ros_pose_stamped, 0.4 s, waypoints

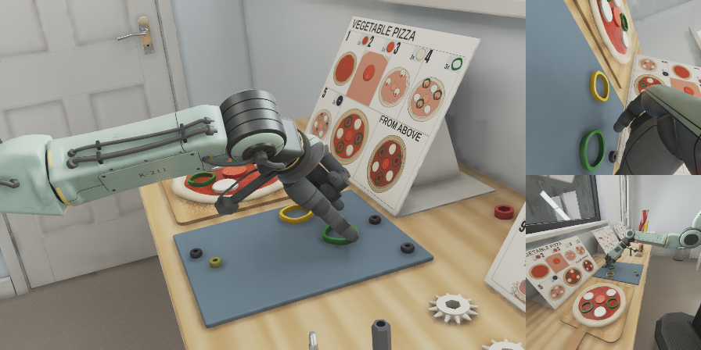R 650 -245 902, 46 -35 -82, 61 79 0, 52, tips 20 8 148, 19 105 150, 8 52 89, -13 48 79. Base. Camera 103 -758 1299, 57 72 -39, 74 -66 -12
pose: {position: {x: 0.6500, y: -0.2454, z: 0.9020}, orientation: {x: 0.309, y: 0.902, z: -0.098, w: 0.286}}
gripper: {position: 0.0518}
thumb: {thumb_x: 0.0197, thumb_y: 0.0078, thumb_z: 0.1484}
index: {index_x: 0.0193, index_y: 0.1050, index_z: 0.1499}
middle: {middle_x: 0.0080, middle_y: 0.0524, middle_z: 0.0893}
ring: {ring_x: -0.0132, ring_y: 0.0483, ring_z: 0.0794}
base: {forward: 0.0000, left: 0.0000, turn_left: 0.000}

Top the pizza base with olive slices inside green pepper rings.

pose: {position: {x: 0.6503, y: -0.2490, z: 0.8780}, orientation: {x: 0.308, y: 0.902, z: -0.098, w: 0.286}}
gripper: {position: 0.0288}
thumb: {thumb_x: 0.0222, thumb_y: 0.0238, thumb_z: 0.1288}
index: {index_x: 0.0217, index_y: 0.0890, index_z: 0.1301}
middle: {middle_x: 0.0080, middle_y: 0.0524, middle_z: 0.0885}
ring: {ring_x: -0.0130, ring_y: 0.0482, ring_z: 0.0797}
